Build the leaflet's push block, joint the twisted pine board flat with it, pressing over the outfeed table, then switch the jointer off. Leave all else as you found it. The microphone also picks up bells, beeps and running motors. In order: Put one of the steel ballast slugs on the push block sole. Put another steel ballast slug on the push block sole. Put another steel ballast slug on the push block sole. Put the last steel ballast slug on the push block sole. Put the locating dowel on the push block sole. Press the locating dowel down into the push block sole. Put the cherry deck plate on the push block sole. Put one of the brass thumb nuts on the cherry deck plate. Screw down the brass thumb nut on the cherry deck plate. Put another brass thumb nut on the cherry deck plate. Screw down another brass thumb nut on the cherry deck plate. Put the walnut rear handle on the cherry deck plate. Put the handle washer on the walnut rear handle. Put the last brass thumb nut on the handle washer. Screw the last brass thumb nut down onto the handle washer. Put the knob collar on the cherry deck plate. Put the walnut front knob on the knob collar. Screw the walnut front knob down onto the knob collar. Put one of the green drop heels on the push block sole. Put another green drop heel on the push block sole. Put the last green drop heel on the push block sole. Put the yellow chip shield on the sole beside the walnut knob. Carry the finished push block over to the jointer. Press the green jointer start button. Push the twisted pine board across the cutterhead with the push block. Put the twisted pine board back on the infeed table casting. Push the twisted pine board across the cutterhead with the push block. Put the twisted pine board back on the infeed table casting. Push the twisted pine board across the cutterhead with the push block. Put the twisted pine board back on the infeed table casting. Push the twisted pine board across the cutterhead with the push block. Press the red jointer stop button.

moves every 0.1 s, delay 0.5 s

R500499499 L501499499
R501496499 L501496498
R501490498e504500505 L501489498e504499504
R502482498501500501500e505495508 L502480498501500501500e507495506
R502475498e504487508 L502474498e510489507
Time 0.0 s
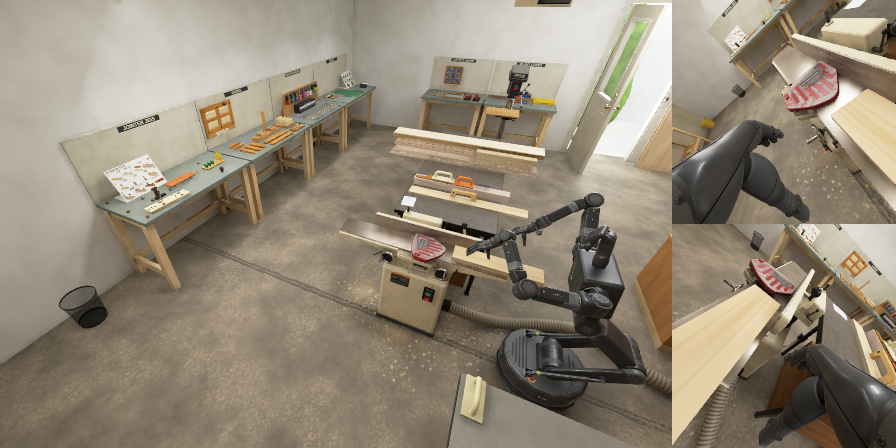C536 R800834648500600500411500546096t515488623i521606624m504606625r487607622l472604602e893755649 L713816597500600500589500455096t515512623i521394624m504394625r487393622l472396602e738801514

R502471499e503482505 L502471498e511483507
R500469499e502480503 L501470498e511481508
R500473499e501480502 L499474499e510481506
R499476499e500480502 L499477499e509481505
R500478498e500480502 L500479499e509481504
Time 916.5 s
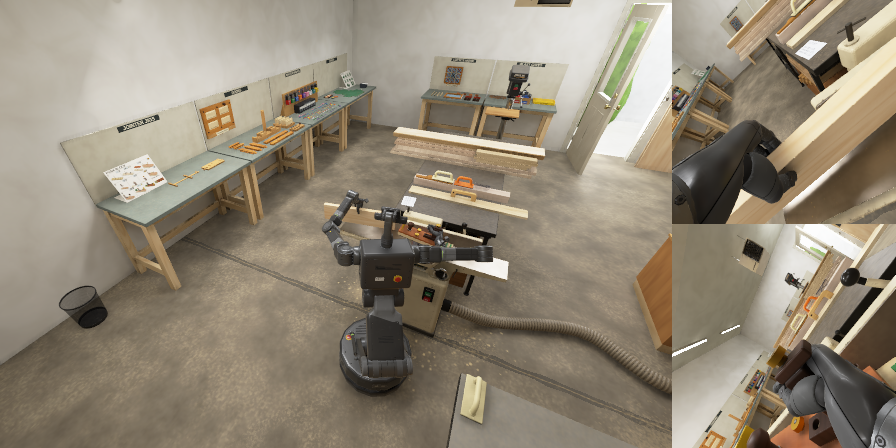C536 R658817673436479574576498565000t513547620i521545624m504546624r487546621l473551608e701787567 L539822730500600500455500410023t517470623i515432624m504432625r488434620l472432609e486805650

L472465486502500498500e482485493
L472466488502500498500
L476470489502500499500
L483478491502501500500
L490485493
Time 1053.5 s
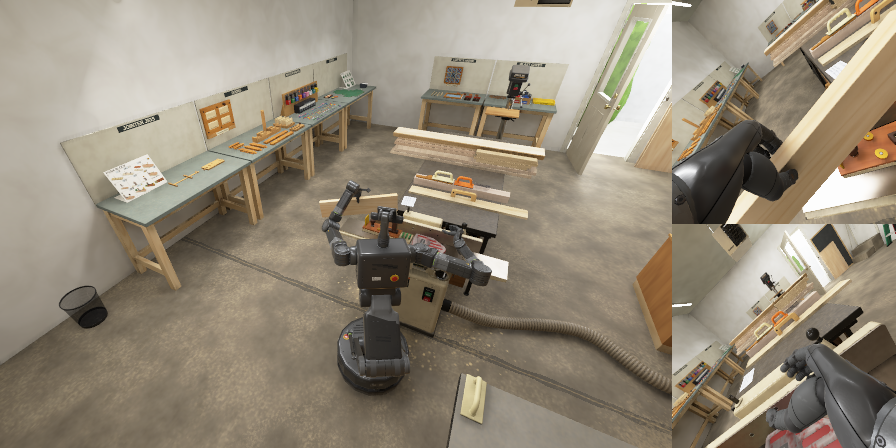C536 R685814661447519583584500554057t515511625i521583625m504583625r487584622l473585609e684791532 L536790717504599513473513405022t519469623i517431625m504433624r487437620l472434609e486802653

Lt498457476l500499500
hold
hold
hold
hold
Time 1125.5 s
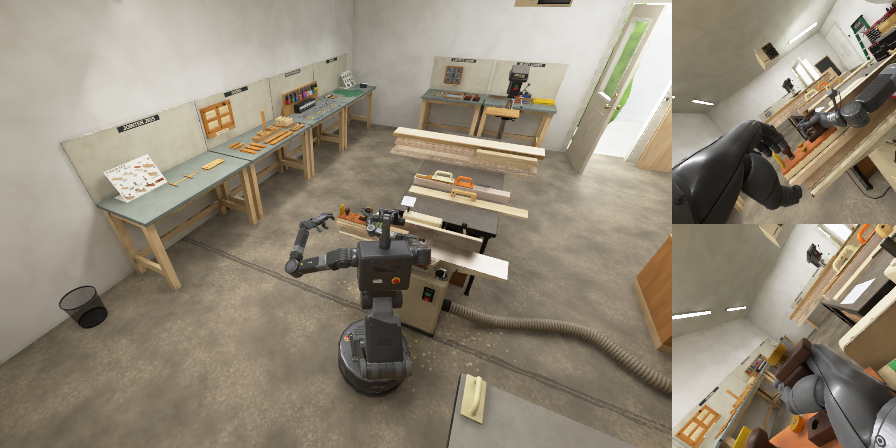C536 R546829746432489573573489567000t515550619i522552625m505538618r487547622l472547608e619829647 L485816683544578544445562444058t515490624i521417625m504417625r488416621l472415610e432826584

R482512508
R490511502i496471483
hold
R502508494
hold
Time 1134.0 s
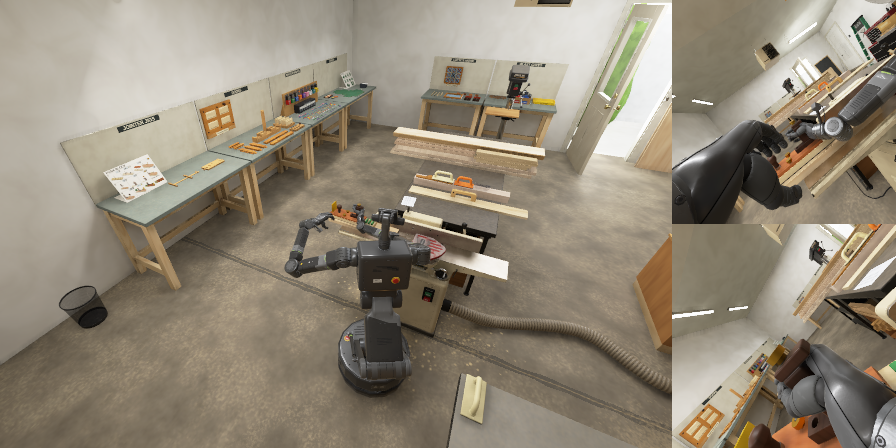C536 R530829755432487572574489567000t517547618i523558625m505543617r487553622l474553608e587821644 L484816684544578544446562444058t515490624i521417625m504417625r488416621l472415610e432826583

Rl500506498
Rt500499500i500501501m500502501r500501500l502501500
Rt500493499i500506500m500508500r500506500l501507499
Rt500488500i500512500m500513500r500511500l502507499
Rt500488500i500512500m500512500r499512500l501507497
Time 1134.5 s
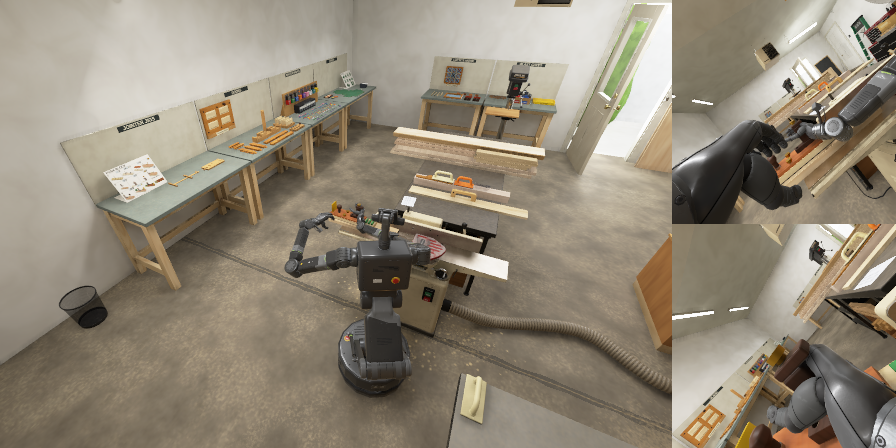C536 R530829755432486572574489567047t515515624i521578625m504576625r488579621l475590606e587821644 L484816684544578544446562444058t515490624i521417625m504417625r488416621l472415610e432826583

hold
Rm500503500l500499500
Rl499499500
R505509492l499499500
R509508488l498499500
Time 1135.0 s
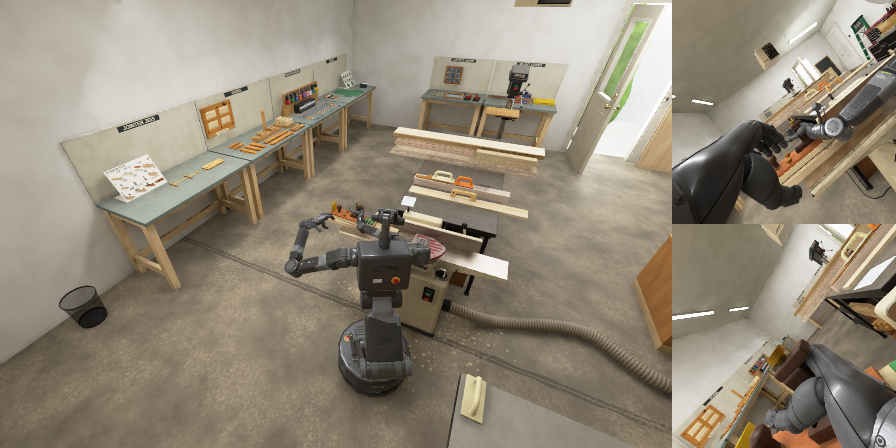C536 R530829755432486572574489567064t515508625i521587626m504587625r488587622l476600604e587821644 L484816684544578544446562444058t515490624i521417625m504417625r488416621l472415610e432826583

R515506483l497500500
R521506479502501505500l497500500e543516505
R525504475l496501500e545516503
R524496474e543514500
R524488473498501502500l498501500e542513497
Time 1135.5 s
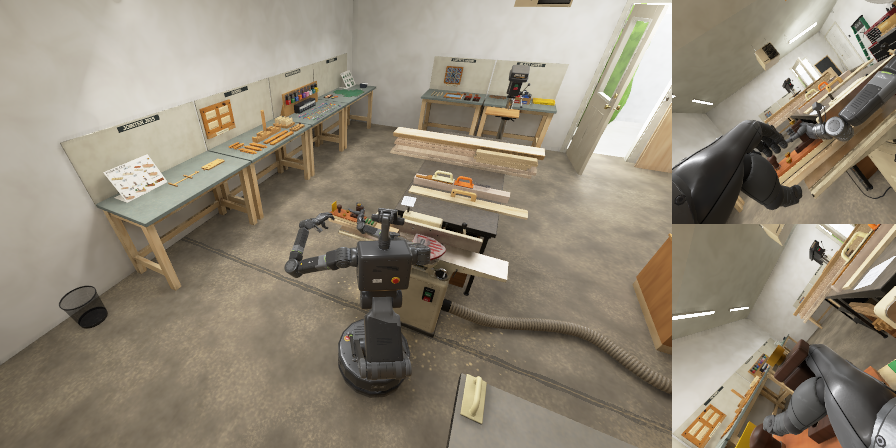C536 R531829754432486572573489567075t515502625i521592626m504592625r488592621l476596606e589822645 L484816684544578544446562444058t515490624i521417625m504417625r488416621l472415610e432826583

R524483474495503501500l501500500e540507496
R526477474490505500500e536500498
R528476474487506499500l501499500e533496500
R535479475489506499500e536497497
R543488477494505500500e539500493
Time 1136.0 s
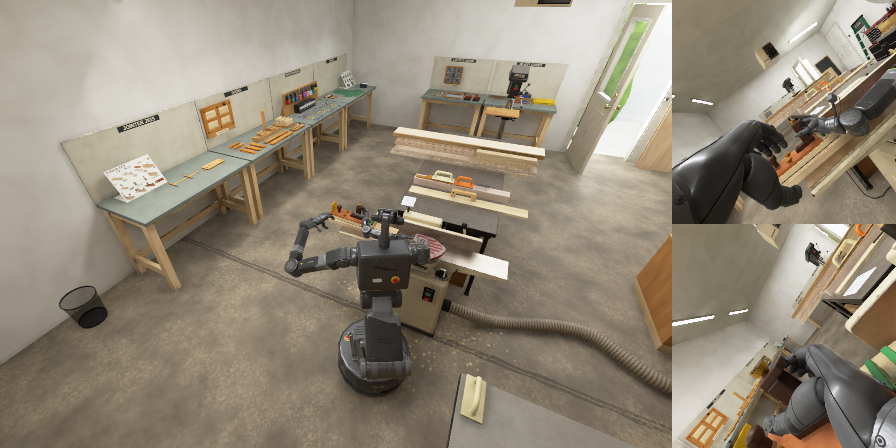C536 R540829744433483572574491567075t515502625i521592626m504592625r487593621l471595607e611830647 L484816685544578544446562444058t515490624i521417625m504417625r488416621l472415610e432826584

R550494478498505501500e543503488
R552497478500504501500e544503485
R553498478501504500500e545502482
R554498479501505500500e544500480
R554497479502505500500e543498477
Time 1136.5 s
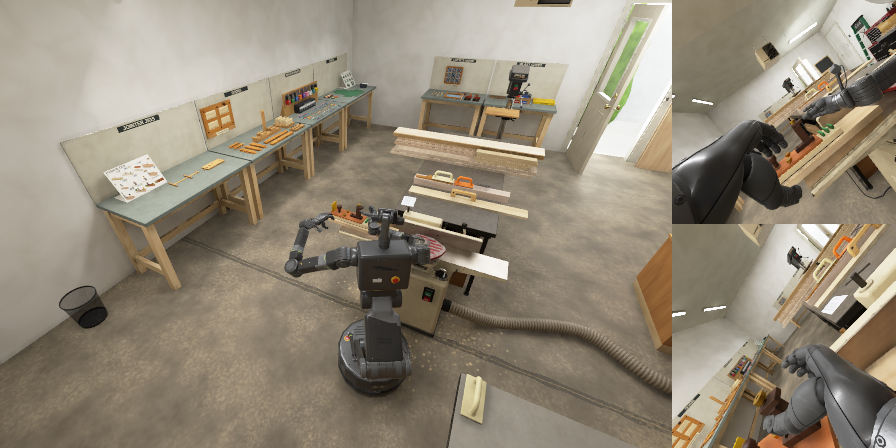C536 R554820731440496580580502561075t515502625i521592626m504592625r487593621l473593608e630831645 L484816684544578544446562444058t515490624i521417625m504417625r488416621l472415610e432826583

R553497478501505501500e542497475
R553497478501504501500e542494473
R553498478501505500500e541492471
R553498479501505500500e540489469
R553498479501505501500e538486467
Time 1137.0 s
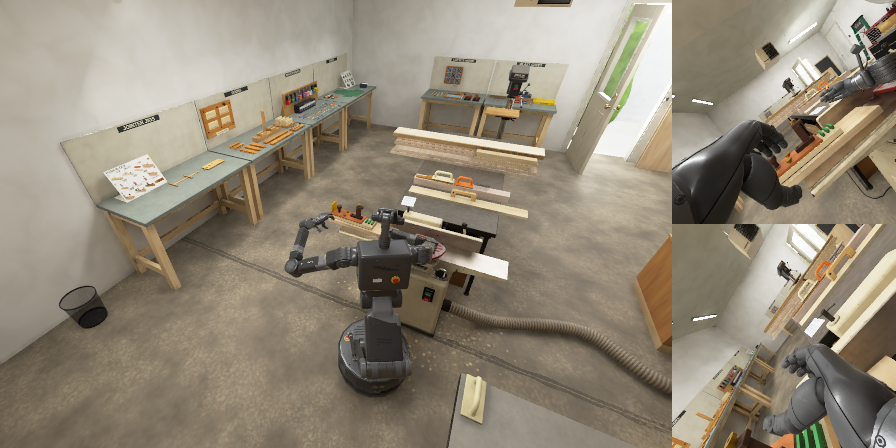C536 R580819721446496584584503554075t515502625i521592626m504592625r487593621l473593607e652831637 L484816684544578544446562444058t515490624i521417625m504417625r488416621l472415610e432826583

R554498478501504501500e538483464
R554497478501504501500e536479462
R553498478501505500500e533476461
R553497479501505500500
R552497479501505500500
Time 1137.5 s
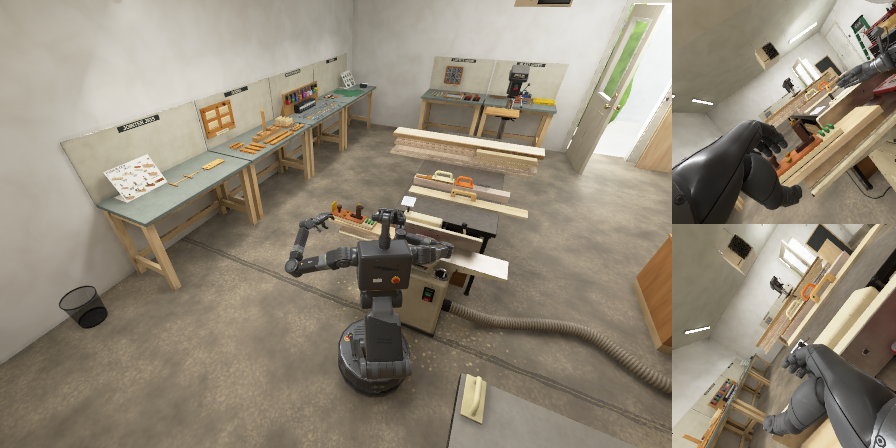C536 R606818710453495588588502547075t515502625i521592626m504592625r487593621l473593607e672828623 L484816684544578544446562444058t515490624i521417625m504417625r488416621l472415610e432826583

R552498479501505501500
R552498479501504501500
R550498480501504501500
R541498483501504500500
R530499488500503500500
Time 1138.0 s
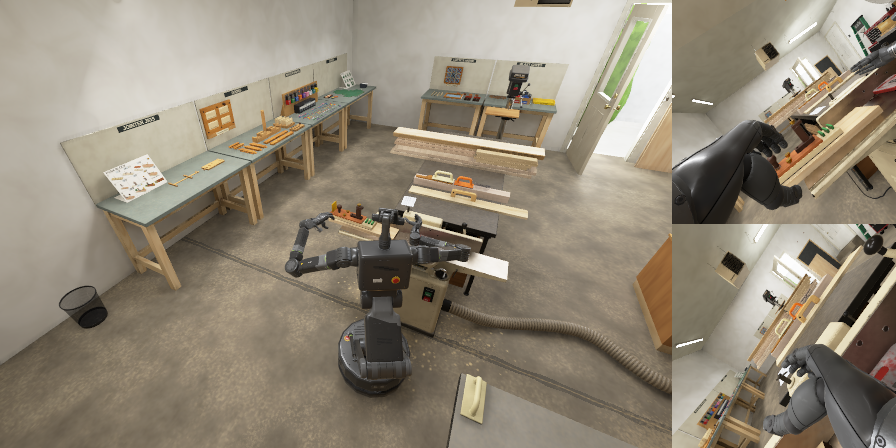C536 R633817699460493591592502540075t515502625i521592626m504592625r487593621l473593607e690817603 L485816684544578544446562444058t515490624i521417625m504417625r488416621l472415610e432826583

R517499494
hold
hold
hold
hold
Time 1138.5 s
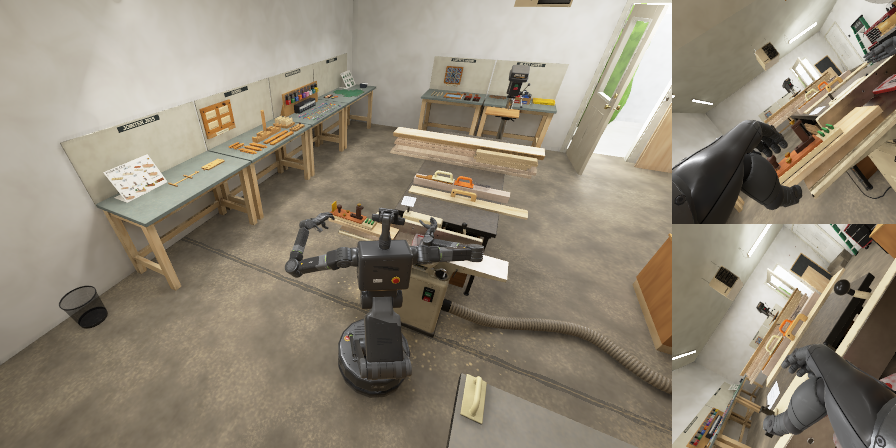C536 R656816689466491594594503534075t515502625i521592626m504592625r487593621l473593607e698800584 L485816684544578544445562444058t515490624i521417625m504417625r488416621l472415610e432826583

hold
R501500501
hold
hold
R500500500
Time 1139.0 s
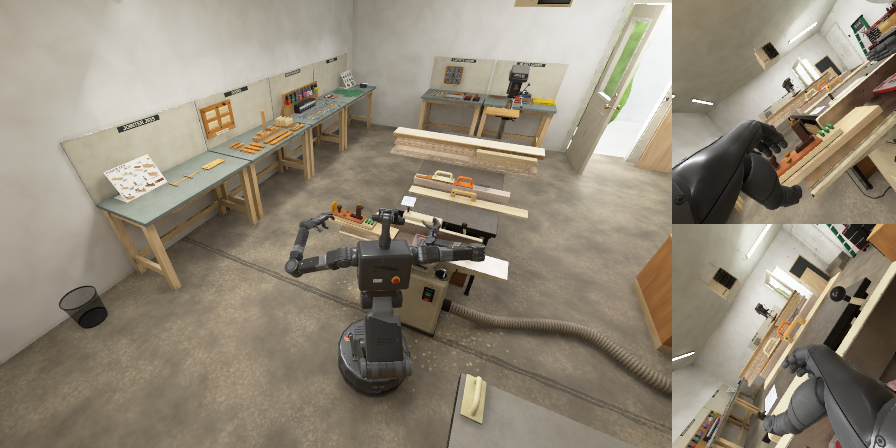C536 R660816688467492594594503533075t515502625i521592626m504592625r487593621l473593607e699796581 L485816684544578544445562444058t515490624i521417625m504417625r488416621l472415610e432826583

hold
hold
hold
hold
hold
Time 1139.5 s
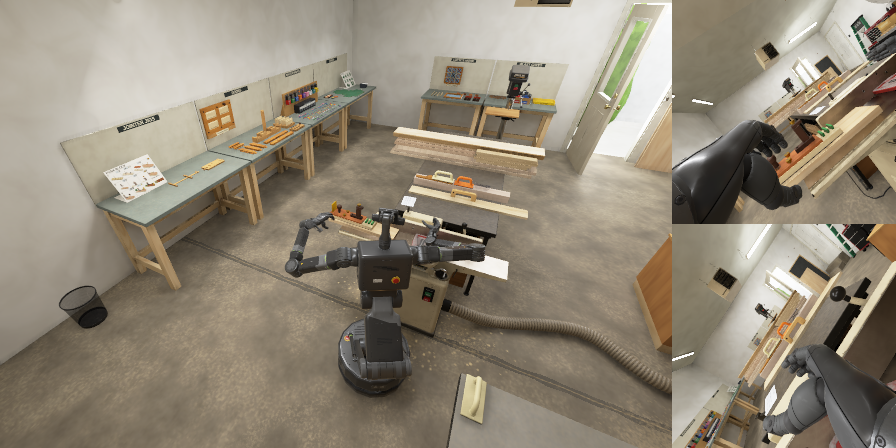C536 R660816688467491594594503533075t515502625i521592626m504592625r487593621l473593607e699796581 L485816684544578544445562444058t515490624i521417625m504417625r488416621l472415610e432826583

hold
hold
hold
hold
hold
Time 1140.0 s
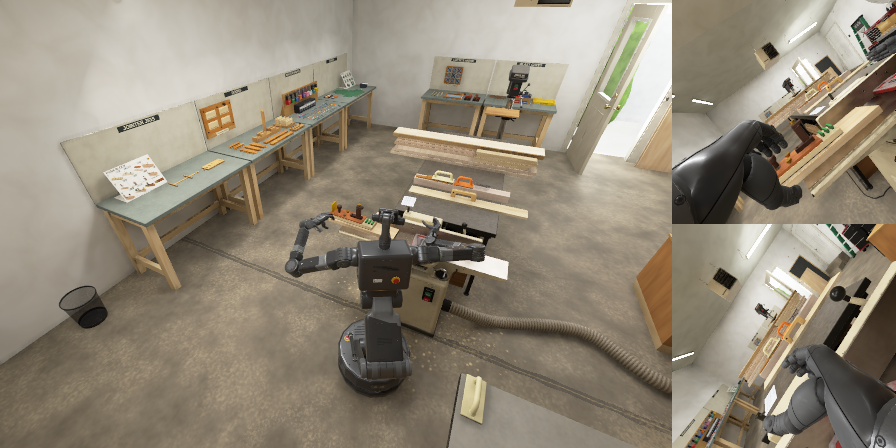C536 R660816688467491594594503533075t515502625i521592626m504592625r487593621l473593607e699796581 L485816684544578544445562444058t515490624i521417625m504417625r488416621l472415610e432826583

hold
hold
hold
hold
hold
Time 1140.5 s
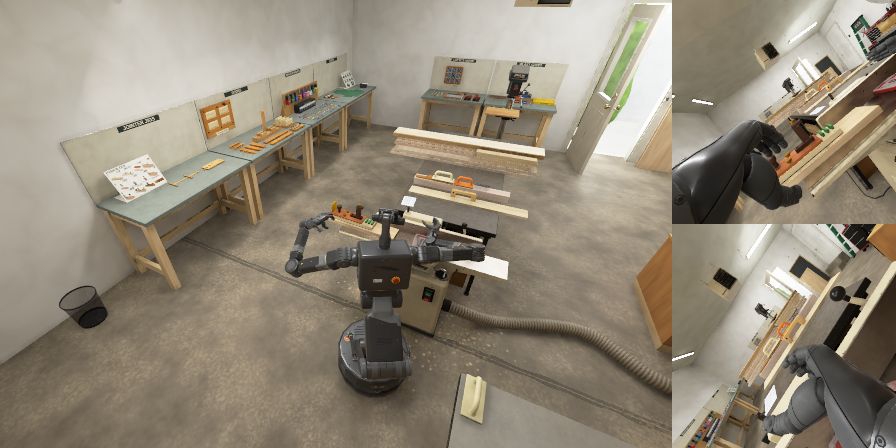C536 R660816688467491594594503533075t515502625i521592626m504592625r487593621l473593607e699796581 L485816684544578544445562444058t515490624i521417625m504417625r488416621l472415610e432826583

hold
hold
hold
hold
hold
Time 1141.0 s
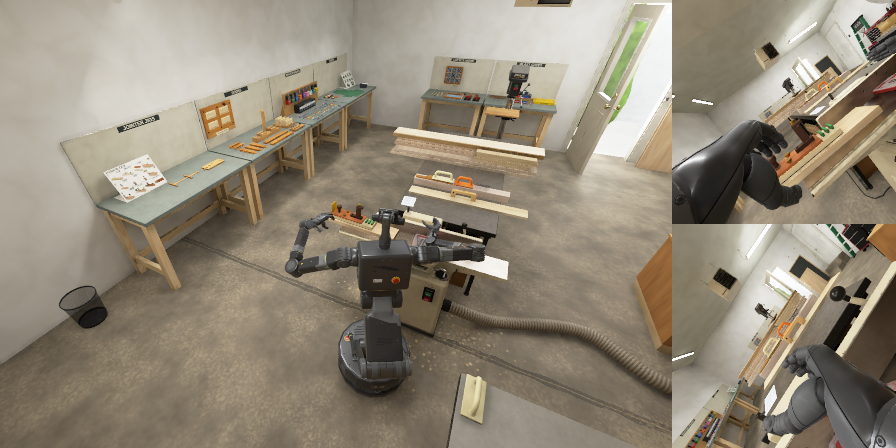C536 R660816688467491594594503533075t515502625i521592626m504592625r487593621l473593607e699796581 L485816684544578544445562444058t515490624i521417625m504417625r488416621l472415610e432826583

hold
hold
hold
hold
hold
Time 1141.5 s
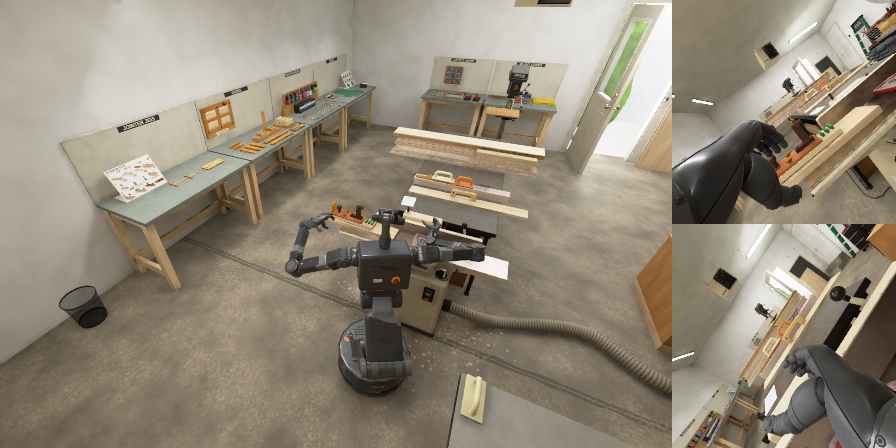C536 R660816688467491594594503533075t515502625i521592626m504592625r487593621l473593607e699796581 L485816684544578544445562444058t515490624i521417625m504417625r488416621l472415610e432826583

hold
hold
hold
hold
hold
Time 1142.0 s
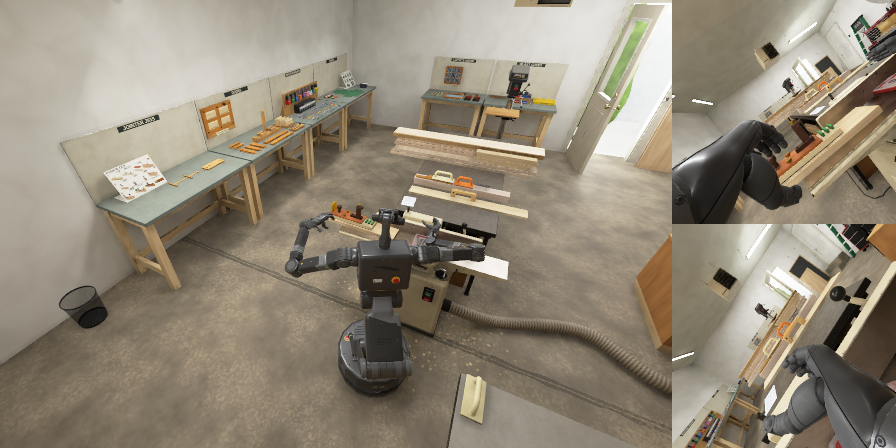C536 R660816688467491594594503533075t515502625i521592626m504592625r487593621l473593607e699796581 L485816684544578544445562444058t515490624i521417625m504417625r488416621l472415610e432826583

hold
hold
hold
Rt502501500i500501500l500498501
Rt523513501i500512497m500506500r500501500
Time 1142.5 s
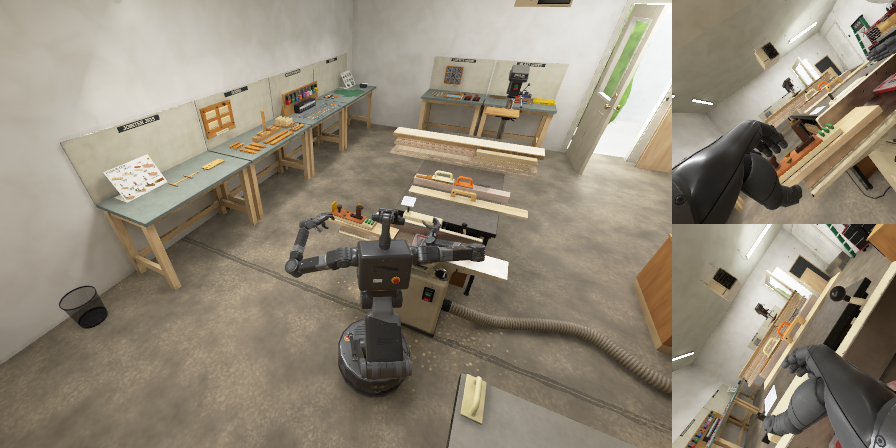C536 R660816688467491594594503533075t515502625i521592626m504592625r487593621l473593607e699796581 L485816684544578544445562444058t515490624i521417625m504417625r488416621l472415610e432826583

Rt549538492i502529490m500524499r499511499l498503499
Rt554563474i504540480m500540493r497532492l494514493
Rt530577457i505536478m500546483r496541484l491521487
Rt496567457i503520485m501533482r496537479l490524482
Rt483541472i501508492r498517488
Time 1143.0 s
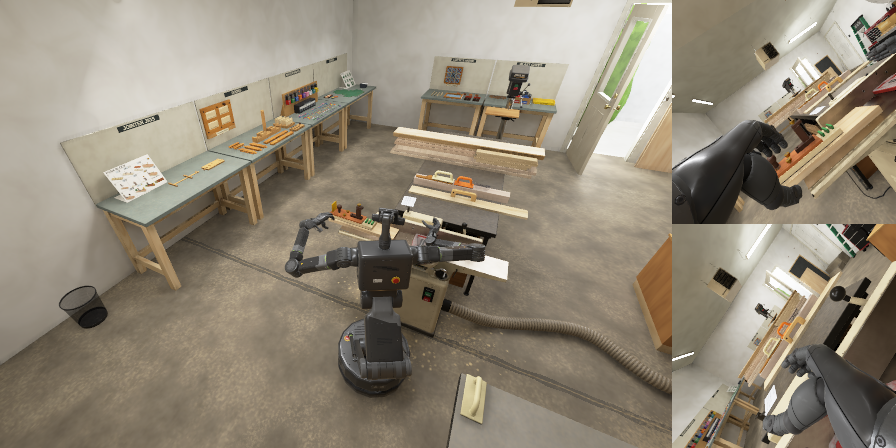C536 R660816688467491594594503533075t516503625i521593626m504592625r487593621l473593608e699796581 L485816684544578544445562444058t515490624i521417625m504417625r488416621l472415610e432826583

Rt486517489i501504495m500508492r499508492
Rt492503501i501498502m500491507r500500501l499501498
Rt493492511i502486512m500443520r501470517l501488509
Rt487485516i502478517m501399495r505416510l508447515
Rt479480515i502476516m501408452r507400467l516420487
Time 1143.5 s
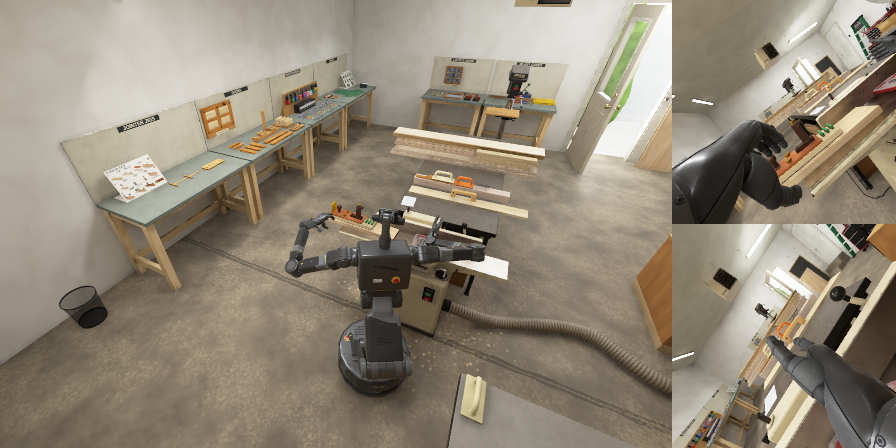C536 R660816688467491594594503533035t569593581i526639602m504646609r483638604l462617593e699796581 L485816684544578544445562444058t515490624i521417625m504417625r488416621l472415610e432826583

Rt481485508i501484509m504450443r506433441l514434459
Rt488491505i500490505m501489466r503478450l512471453
Rt494497500m499499491
Rt499498501m500500494r500501494
Rl500501497
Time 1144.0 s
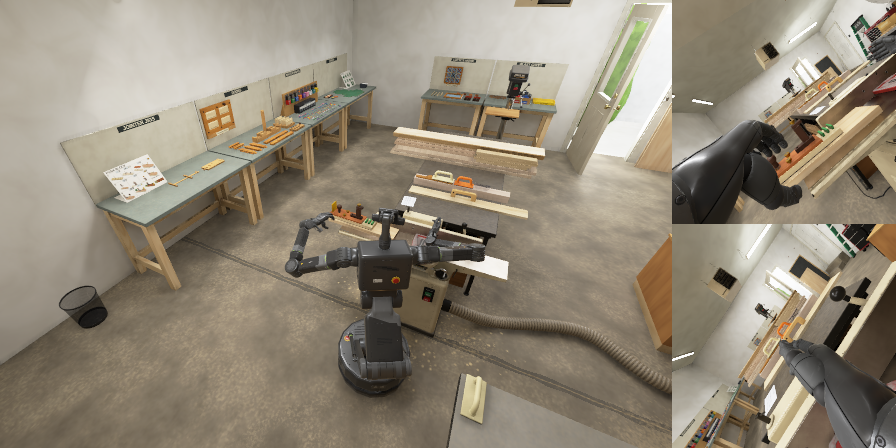C536 R660816688467492594594503533000t550591589i529624614m501566618r486581620l465586605e699796581 L485816684544578544445562444058t515490624i521417625m504417625r488416621l472415610e432826583

Rt500498500m500501496
Rt500499499r500500499l500500499
hold
hold
hold
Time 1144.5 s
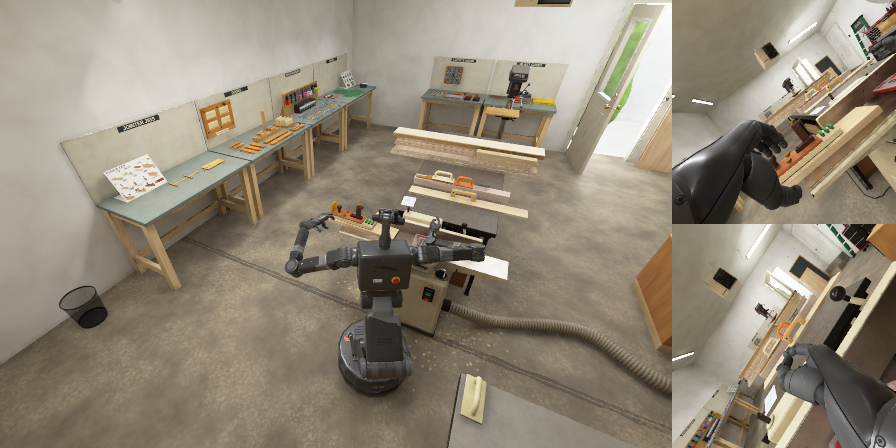C536 R660816688467491594594503533000t533579595i529610621m505540567r490538560l478537556e699796581 L485816684544578544445562444058t515490624i521417625m504417625r488416621l472415610e432826583

hold
hold
hold
hold
hold
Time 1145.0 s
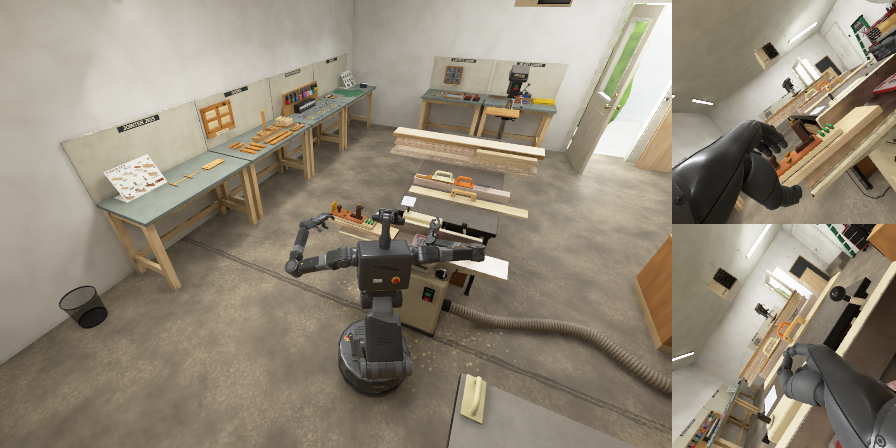C536 R660816688467491594594503533000t533578594i529610621m505540564r490538559l478537555e699796581 L485816684544578544445562444058t515490624i521417625m504417625r488416621l472415610e432826583

hold
hold
hold
hold
hold
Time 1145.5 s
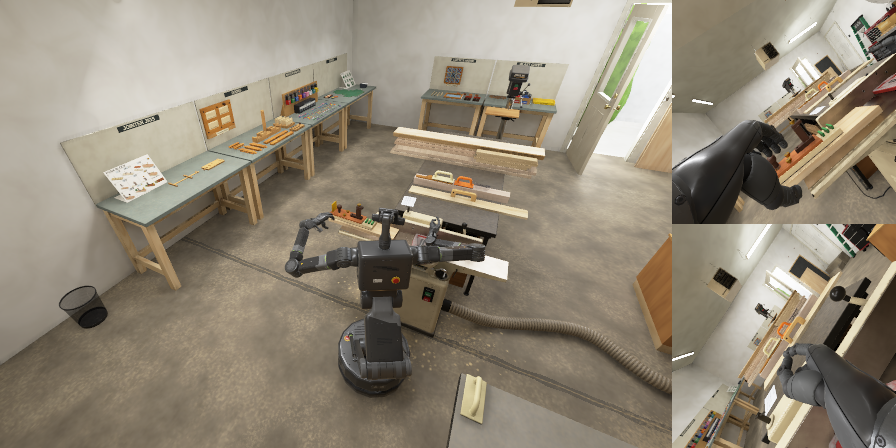C536 R660816688467491594594503533000t533578594i529610621m505540564r490538559l478537555e699796581 L485816684544578544445562444058t515490624i521417625m504417625r488416621l472415610e432826583

hold
hold
R502502493499500499500
R506505484497499498500
R512510471495498497500
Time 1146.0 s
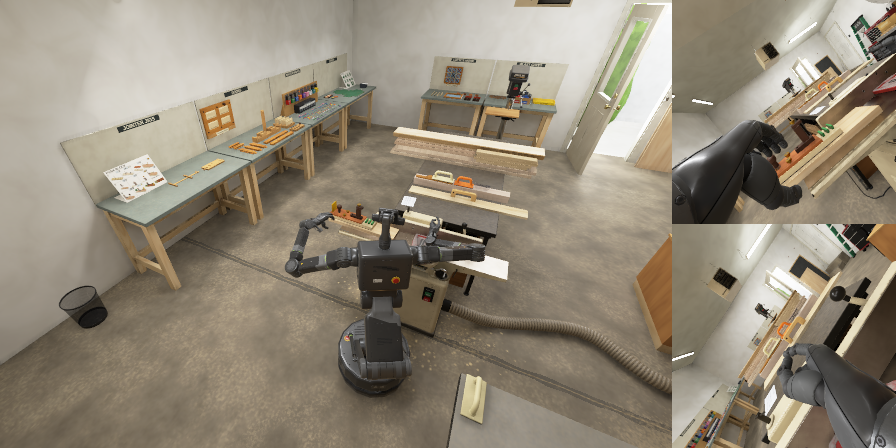C536 R660816688467491594594503533000t533578594i529610621m505540564r490538559l478537555e699796581 L485816684544578544445562444058t515490624i521417625m504417625r488416621l472415610e432826583

R516514461493497496500
R518517453492497495500
R519518450491497495500e492454467
R520518450490497495500
R520517452491497495500
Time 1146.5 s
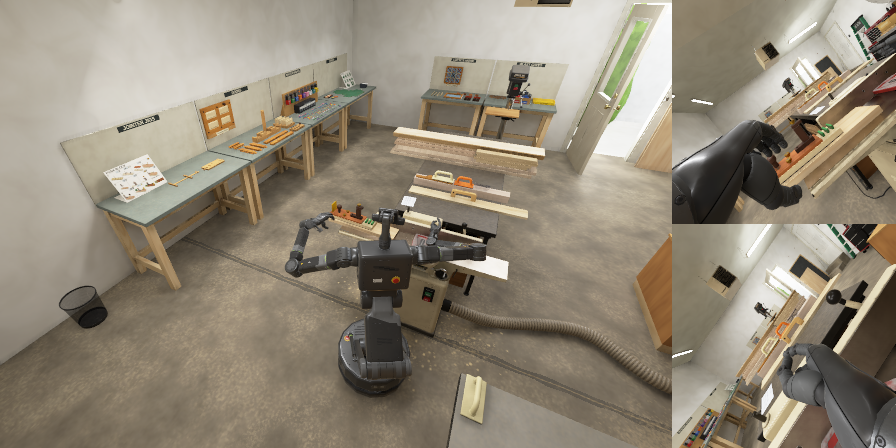C536 R662818684467495594594502534000t533578594i529610621m505540564r490538559l478537555e699794579 L485816684544578544445562444058t515490624i521417625m504417625r488416621l472415610e432826583

R520518451491496495500
R520519451491496495500
R520519451490497495500
R520518452490497495500
R520518452490496495500
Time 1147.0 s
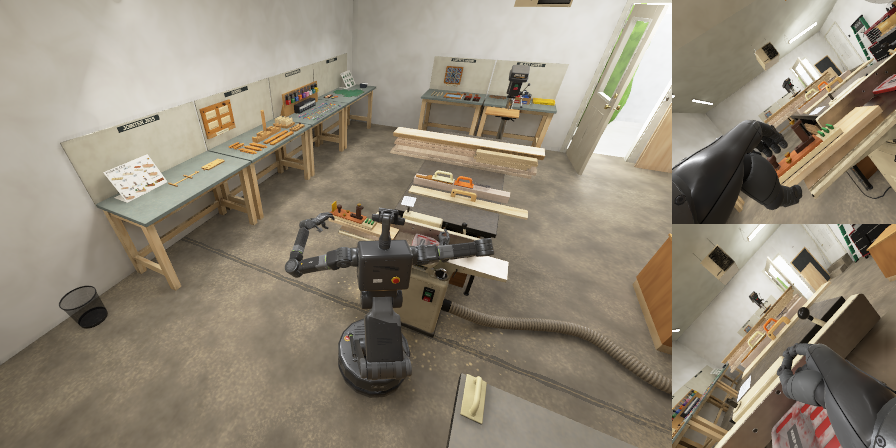C536 R671827660462512592592500538000t533578594i529610621m505540564r490538559l478537555e696772564 L485816684544578544445562444058t515490624i521417625m504417625r488416621l472415610e432826583

R520519451491496494500
R520519451491496495500
R520519450490497495500
R520519451490497495500
R519519452491497495500
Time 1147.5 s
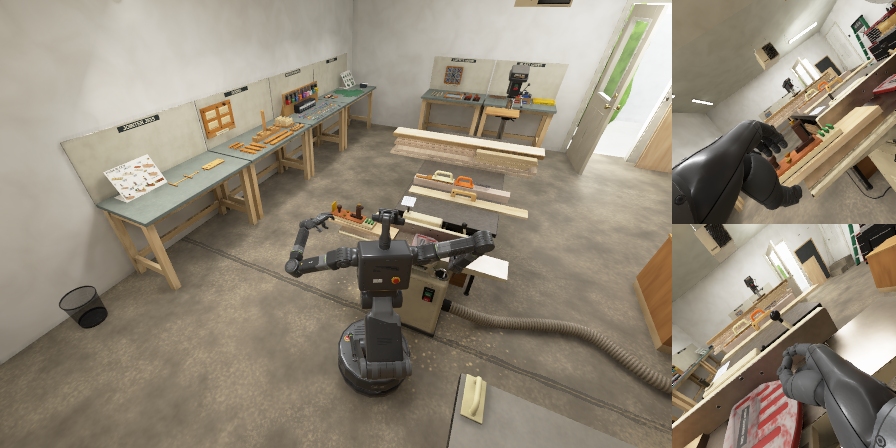C536 R680837634459530586590499543000t533578594i529610621m505540564r490538559l478537555e689756558 L485816684544578544446562444058t515490624i521417625m504417625r488416621l472415610e432826583

R519519453491496495500
R519519452490496495500
R519519453490497495500
R516520456491498495500
R505524469494501498500
